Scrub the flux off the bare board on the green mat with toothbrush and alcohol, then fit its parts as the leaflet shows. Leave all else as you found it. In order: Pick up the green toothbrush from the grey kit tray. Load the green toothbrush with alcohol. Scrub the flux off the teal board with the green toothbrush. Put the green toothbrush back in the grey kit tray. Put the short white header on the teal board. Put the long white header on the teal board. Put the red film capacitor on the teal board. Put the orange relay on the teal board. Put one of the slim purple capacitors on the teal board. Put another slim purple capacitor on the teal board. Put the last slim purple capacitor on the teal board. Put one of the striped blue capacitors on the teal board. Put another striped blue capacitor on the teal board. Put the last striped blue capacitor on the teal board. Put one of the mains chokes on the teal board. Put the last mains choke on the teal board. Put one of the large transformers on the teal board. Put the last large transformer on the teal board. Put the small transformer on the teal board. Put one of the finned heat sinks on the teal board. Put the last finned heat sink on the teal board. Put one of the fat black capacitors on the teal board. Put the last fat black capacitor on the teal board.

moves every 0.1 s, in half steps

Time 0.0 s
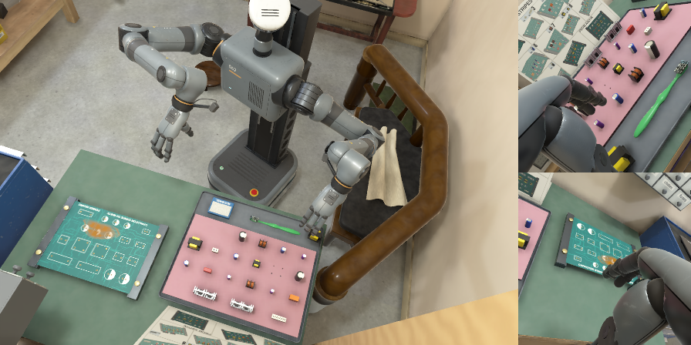C560 R458732406500600501437500422096t517487622i529606624m506607625r482607621e416704491 L571757361500600500562500578096t517513622i529394623m506393625r482393621e630760439

hold
R500496500 L500496500
R500488500e500488500 L500488500e500488500
R500476500e500474500 L500476500e501474502
R501464502e500464500 L501464502e501464502
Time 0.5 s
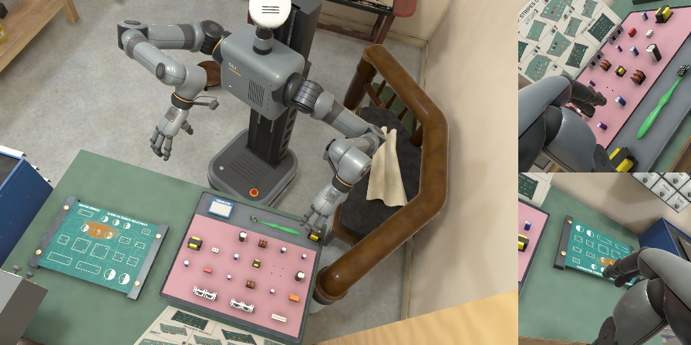C560 R458728406500600501437500422096t517487622i529606624m506607625r482607621e416701491 L571753361500600500562500578096t517513622i529394623m506393625r482393621e630757439

R501456502e500460500 L501456502e499460498
R500450500e502456499 L498448501e498456494
R500450500e502454499 L500450500e501454496
R500454500e500458500 L500456500e499458498
R500458500e500458500 L500458500e500460500
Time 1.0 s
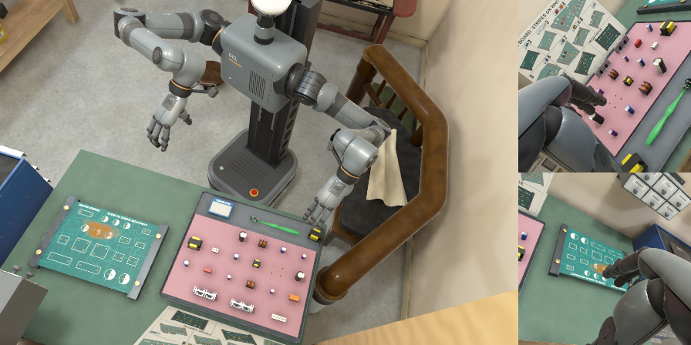C560 R458716406500600501437501422096t517487622i529606624m506607625r482607621e416690491 L571740361500600500562500578096t517513622i529394623m506393625r482393621e630745438

R500458500e500458500 L500458500e500458500
R498460501e498460501 L500462500e501458502
R498460501e498458501 L500460500e501458502
R500456500e500454500 L500454500e500456500
R500456500e500456500 L500456500e500456500
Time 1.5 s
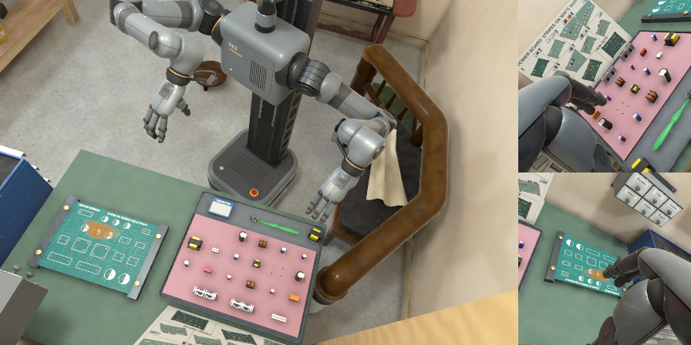C560 R458704406500600501437500422096t517487622i529606624m506607625r482607621e416678491 L571729361500600500562500578096t517513622i529394623m506393625r482393621e630734438

R501456502e500456500 L500456500e500456500
R501458502e500456500 L501458502e500458500
R500458500e500458500 L500458500e500458500
R500460500e500460500 L500460500e501458502
R500460500e500460500 L500460500e501458502
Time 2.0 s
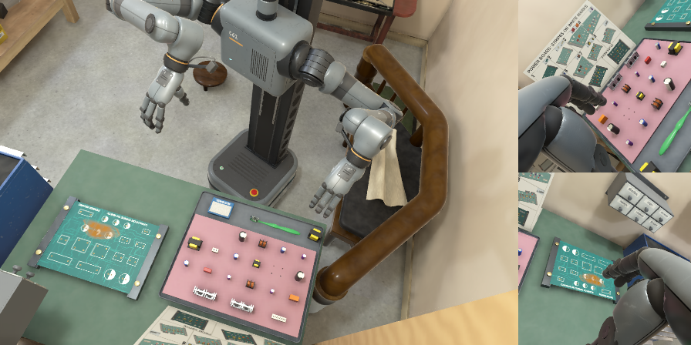C560 R458693406500600501437500422096t517487622i529606624m506607625r482607621e416667491 L571717361500600500562500578096t517513622i529394623m506393625r482393621e630722438

R500464500e500460500 L500464500e501462504
R500474500e498468501 L500474500e500468506
R500486500e498482501 L498486501e499482504
hold
hold
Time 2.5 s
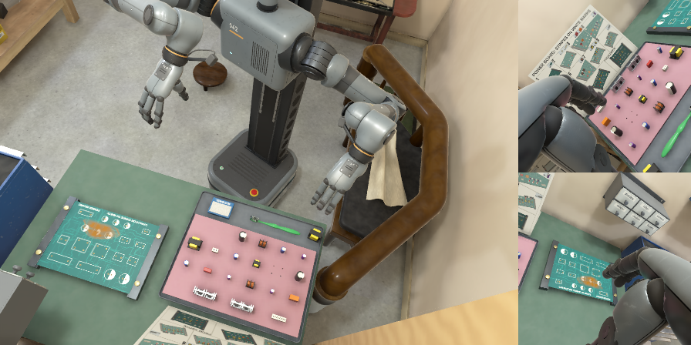C560 R458688406500600501437500422096t517487622i529606624m506607625r482607621e416660491 L571713361500600500562500578096t517513622i529394623m506393625r482393621e630716439

L500498500
hold
hold
B500500503
B500500511
B500500524
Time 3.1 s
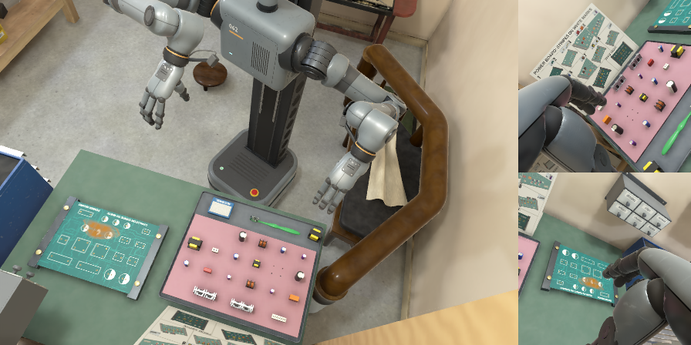C560 R459688405500600501439500421096t517487622i529606624m506607625r482607621e416660490 L574713362501600500561500579096t517513622i529394623m506393625r482393621e631716440

L504500501 B500500537
R504500499 B500500548
B500500556
R504498499 B500500563
B500500569
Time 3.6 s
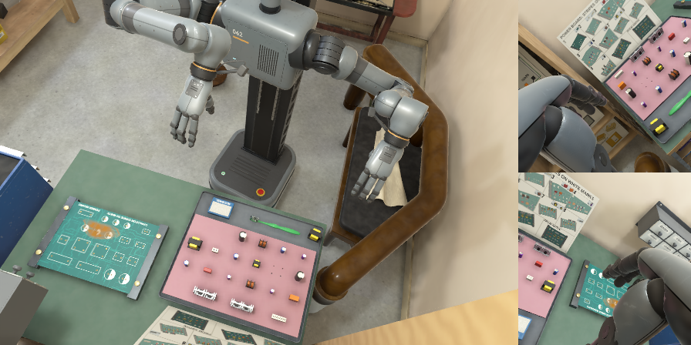C560 R482688392500600501456501410096t517487622i529606624m506607625r482607621e421660469 L602713373500600500544500590096t517513622i529394623m506393625r482393621e641716459

R501500502 L501498502 B500500575
B500500578
L503500501 B500500579
B500500579
B500500577
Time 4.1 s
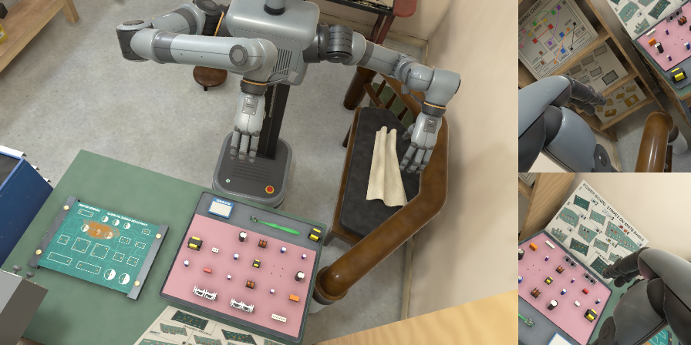C560 R518688383500600501483501401096t517487622i529606623m506607625r482607621e437660439 L639713399500600500516500599096t517513622i529394623m506393625r482393621e651716492

B500500572
B500500566
B500500559
B500500551
L497498499 B500500540
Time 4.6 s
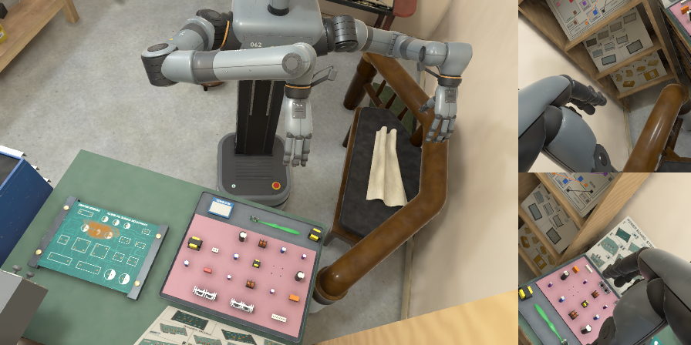C560 R546688383499600500506500400096t517487622i529606623m506607625r482607621e456660418 L660713426500600500493500600096t517513622i529394623m506393625r482393621e651716521

B500500529
R496500499 B500500517
L497500497 B501500507
B510500500
R497500499 B525500499
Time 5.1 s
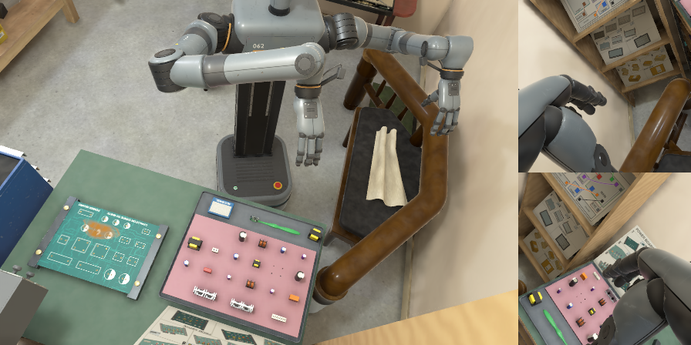C560 R551687382500600500510500401096t517487622i529606624m506607625r482607621e462660412 L664712430500600500489500599096t517513622i529394623m506393625r482393621e650716526

L500502492 B539500499
B550500500
B555500500
B553500500
B546500500
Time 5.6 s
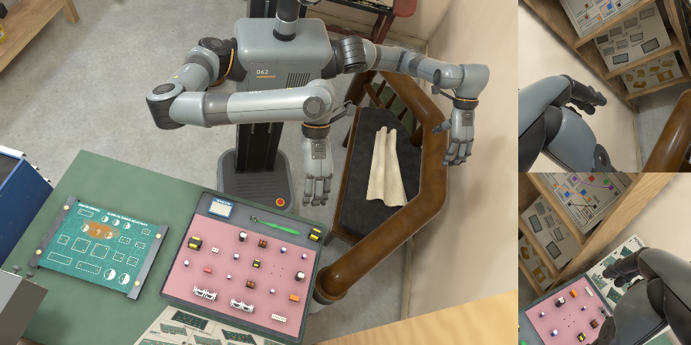C560 R554689353499600501510501401096t517487622i529606623m506607625r482607621e464660387 L667713400500600501489499599096t517513622i529394623m506393625r482393621e653716501

B534500500
B518500500
hold
hold
hold
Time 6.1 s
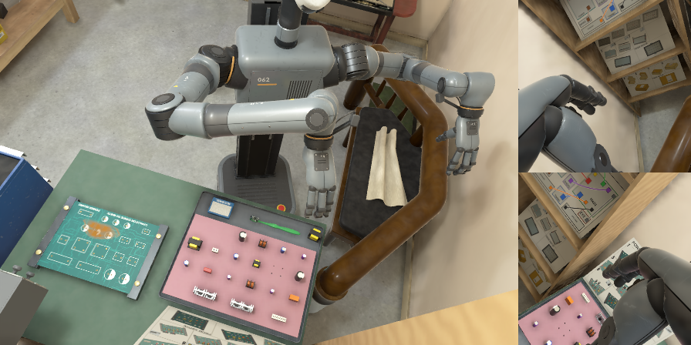C560 R555688348500600500510500401096t517487622i529606623m506607625r482607621e465660378 L667713395500600500489500599096t517513622i529394623m506393625r482393621e654716491

hold
hold
hold
Lm500508500r500502501
Lm500530495r502525501
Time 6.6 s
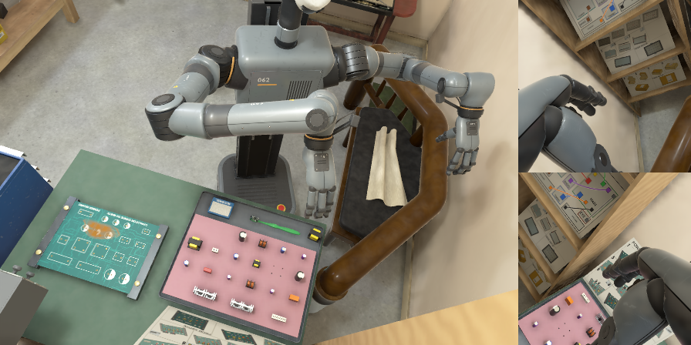C560 R555688347500600500510500401096t517487622i529606623m506607625r482607621e465660378 L667713395500600500489500599096t517513622i529394623m506399625r482395622e654716491

Li500501500m500552475r505554485
Lm500550455r504558459
Lm500529459r502536448
R500500500 Lm500509477
hold
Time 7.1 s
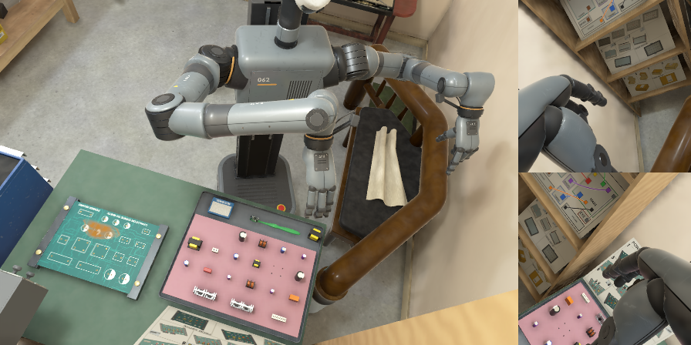C560 R555688347500600500510501401096t517487622i529606623m506607625r482607621e465660378 L667713395500600500489500599071t517513622i529395623m506456576r487460570e654716491

Lm500500498r500500495
Lr500500498
R501502502502500499500
R504504505505502496500
R507508510510502491500
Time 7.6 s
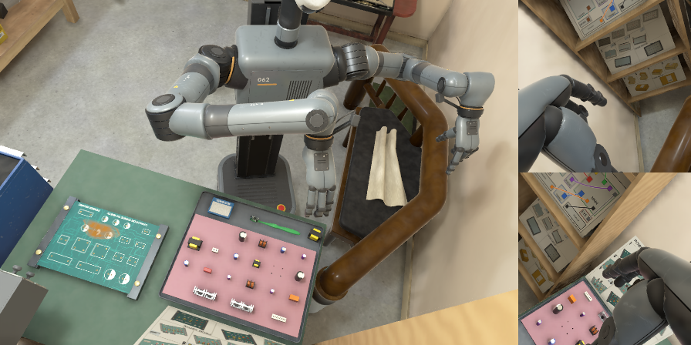C560 R556689348502600503509503400096t517487622i529606623m506607625r482607621e465660378 L667713395500600500489500599071t517513622i529395623m506456575r487460567e654716491

R512512517516504484500
R514514525521506481500e495514497
R518516530526508477500e493516498
R521514535533512473500e492524496
R523510541541514470500e492532494
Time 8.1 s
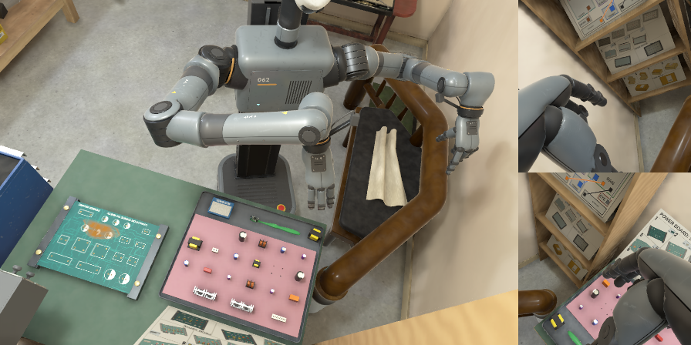C560 R561692357523594526504526403096t517487622i529606623m506607625r482607621e463666377 L667713395500600500489500599071t517513622i529395623m506456575r487460567e654716491

R524506545547518469500e490534495
R525500547552522467500e488540495
R526490549560524464500e487540498
R523480547566526465500e483546499
R516470545573528467500e484546501
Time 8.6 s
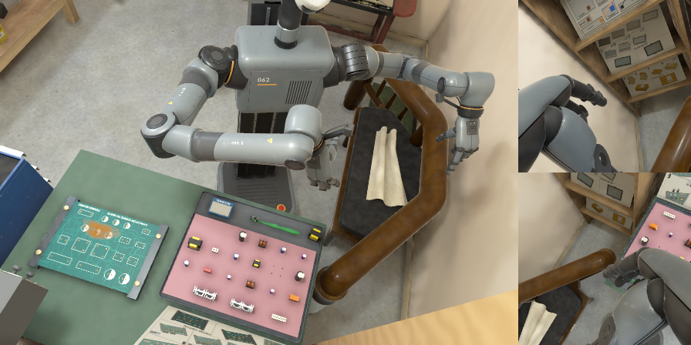C560 R570689371558556558501572430096t517487622i529606623m506607625r482607621e460676376 L667713395500600500489500599071t517513622i529395623m506456575r487460567e654716491

R511460543579528471500e478550503
R502452541582524474500e480552504
R495446539583518478500e478550509
R486442536587514483500e480542508
R479436532588508487500e478538511
